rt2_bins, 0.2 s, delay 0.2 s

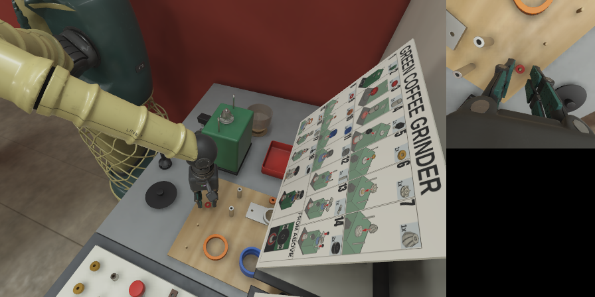R 675 -388 824, 0 -1 -100, -90 -44 0, 32. Camera 878 -715 1491, -26 61 -75, 93 37 -2

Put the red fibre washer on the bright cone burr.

0 128 128 127 128 128 128 181
